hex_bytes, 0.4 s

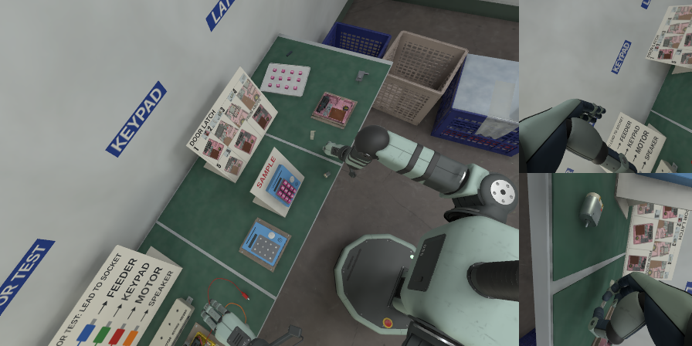R 134 1075 530, 17 74 65, -97 1 25, 8, tips 16 23 91, 15 51 92, 6 37 58, -9 34 52. L -204 661 -96, -51 86 10, 65 46 -61, 81, tips 13 10 103, 18 -89 104, 3 -89 105, -11 -90 102. Base. Camera 1093, -17 91 37, 98 19 0

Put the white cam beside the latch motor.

84C80585C7F080880EED28008008008008008008008008008008008007FF8047FC800800800000800800800800800800800800800800800800800800800
